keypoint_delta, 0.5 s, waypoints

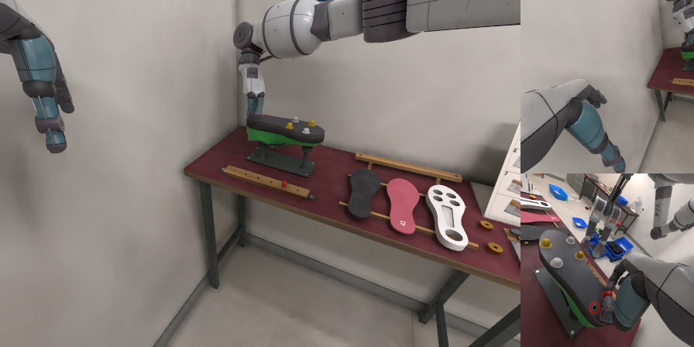R -2 340 801, 1 100 1, 2 1 -100, 1, tips 24 42 132, 29 72 135, 9 54 80. L -293 162 351, 0 100 0, 51 0 -86, 119, tips 21 13 152, 30 -130 154, 6 -130 154. Base. Camera 497, 2 58 82, 100 -4 0

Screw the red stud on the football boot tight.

R501500505517501485486501513t502512494i501487493m499501499 L501499501500501499500500499 B500500500
